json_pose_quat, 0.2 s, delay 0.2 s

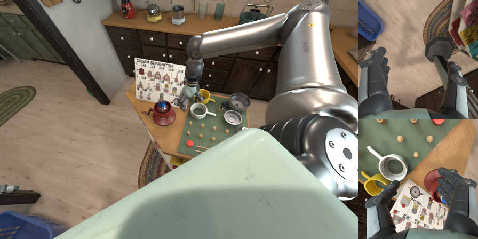R 484 -302 203, 0 2 -100, -8 100 2, 84, tips 0 -51 145, 23 49 147, 0 50 147, -23 50 147. L 348 438 365, 0 0 -100, 0 -100 0, 126, tips 0 76 145, 23 -74 147, 0 -74 147, -23 -74 147. Base. Head -29 57. Camera 115 -33 739, 47 -26 -84, -48 -88 0
{"right": {"position": [0.484, -0.302, 0.203], "rotation": [0.001, 0.041, -0.999, -0.011], "gripper": 0.084, "thumb": [0.000, -0.051, 0.145], "index": [0.023, 0.049, 0.147], "middle": [0.000, 0.050, 0.147], "ring": [-0.023, 0.050, 0.147]}, "left": {"position": [0.348, 0.438, 0.365], "rotation": [0.001, 1.000, 0.000, -0.001], "gripper": 0.126, "thumb": [0.000, 0.076, 0.145], "index": [0.023, -0.074, 0.147], "middle": [0.000, -0.074, 0.147], "ring": [-0.023, -0.074, 0.147]}, "base": [0.000, 0.000, 0.000], "head": [-0.500, 1.001]}

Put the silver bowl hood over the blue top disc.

{"right": {"position": [0.412, -0.373, 0.178], "rotation": [0.004, 0.122, -0.992, -0.008], "index": [0.023, 0.050, 0.147], "ring": [-0.023, 0.049, 0.147]}}
